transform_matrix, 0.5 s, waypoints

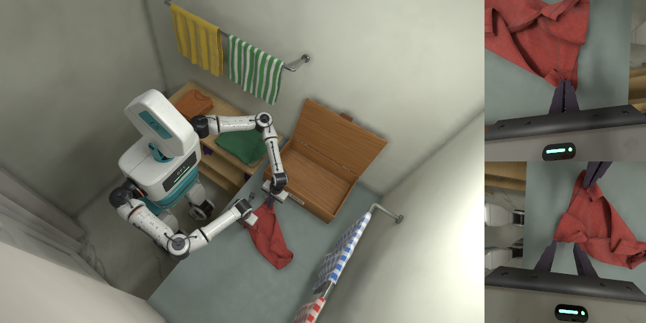R 456 76 899, 0 14 -99, 100 -1 0, 43. L 497 254 847, -1 -8 -100, -100 1 1, 3. Base. Camera 682 -361 2303, -27 44 -86, 80 59 5
right matrix: 0.007 1.000 -0.003 0.456 0.991 -0.007 0.135 0.076 0.135 -0.004 -0.991 0.899; gripper: 0.043
left matrix: -0.010 -1.000 -0.010 0.497 -0.996 0.011 -0.084 0.254 0.084 0.009 -0.996 0.847; gripper: 0.003
base: 0.000 0.000 0.000

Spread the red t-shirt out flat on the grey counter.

right matrix: 0.006 1.000 0.004 0.457 0.990 -0.007 0.141 0.095 0.141 0.003 -0.990 0.868; gripper: 0.040
left matrix: -0.010 -1.000 -0.010 0.497 -0.996 0.011 -0.083 0.254 0.083 0.010 -0.996 0.847; gripper: 0.002
